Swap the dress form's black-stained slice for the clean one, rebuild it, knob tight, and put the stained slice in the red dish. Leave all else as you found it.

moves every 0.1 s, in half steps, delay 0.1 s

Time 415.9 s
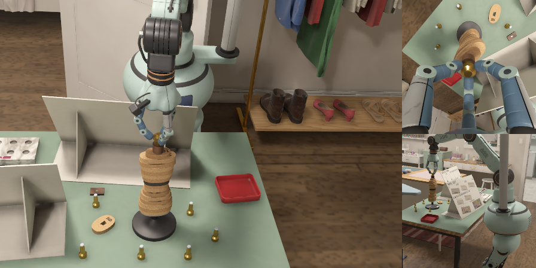C536 R489674487500600500444500583022t500480646i516509646m483509647e490593572

R500500500498394501500
R498498501500396500500i477486484
R498498501500398500500t500521489
R498498501500396500500
R499498503500394500500
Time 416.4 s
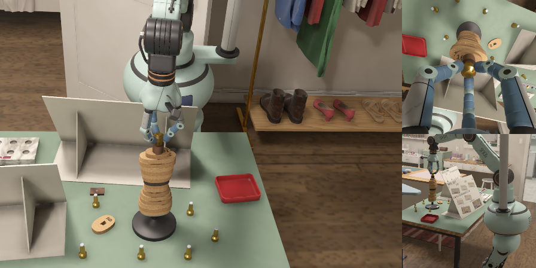C536 R489674486500600500401500511019t500482646i514509645m484509646e490593572

R498498501498396501500
R498498501498396501500
R498498501501396502500
R498498501501396502500
R498498501498398501500
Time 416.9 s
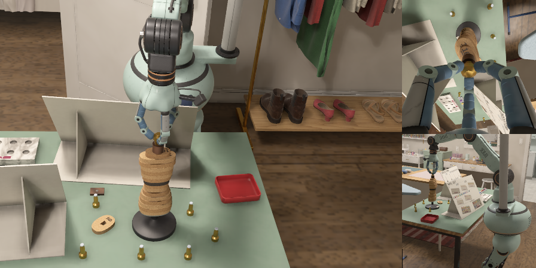C536 R489674487500600500443500418019t500482646i514509645m484509646e490593572

R498498501498396501500
R498498501500396500500
R498498501501396502500
R497498499498396501500
R498498501498396501500
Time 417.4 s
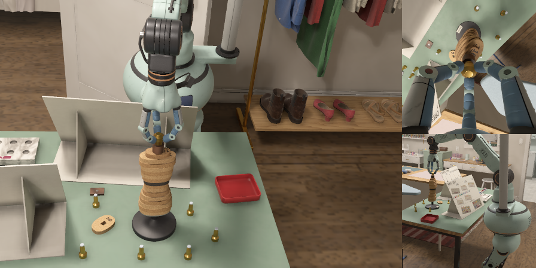C536 R489674487500600500535500406019t500482646i514510646m484509646e491593572

R497498499498396501500
R497498499501394502500
R497498499501394502500
R500498500500398500500
R500498500498398501500
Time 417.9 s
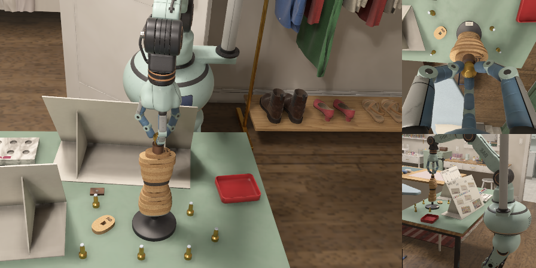C536 R489674487500600501598500478019t500483646i514510645m484510646e490593572

R497498499498396501500
R499498498500394500500
R500498500500394500500
R500498500498396501500
R500498500498396501500
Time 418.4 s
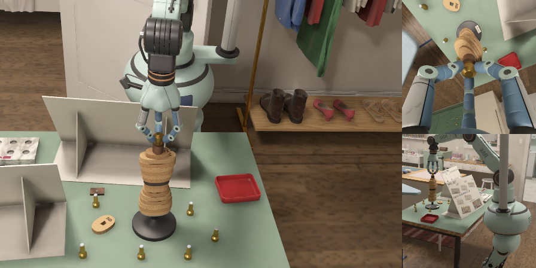C536 R489674487500600500574500568019t500483646i514510645m484509646e490593572

R500498500500418500500t500511495i488492493m514492493
R500498500500452500500t500501500i499500500m501500500
R500498500500480500500t500498500i502501500m498501500
Rt500496500i503502500m497502500
R500500500500498500500t500495499i505502499m496502499
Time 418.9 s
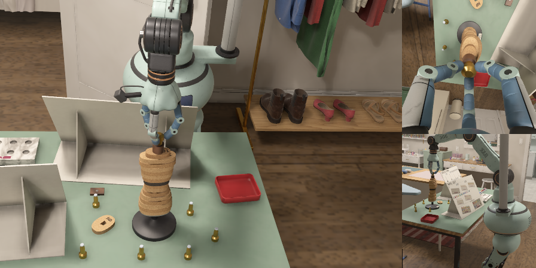C536 R489674487500600500522500598023t500481647i516511646m482510647e490593572

Rt500495500i505502500m496502500
Ri504501501
R500502500500524500500
R500502500500566500500
R500500500500596500500
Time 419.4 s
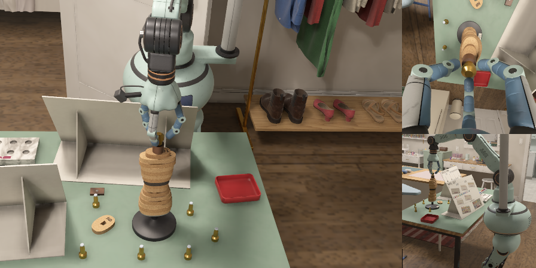C536 R489674487500600500527500596034t500475646i521513646m478512647e490593572

R500498500502604499500
R500500500502604499500
R500500500500604500500
R500500500500606500500i501500500
R500500500499606498500
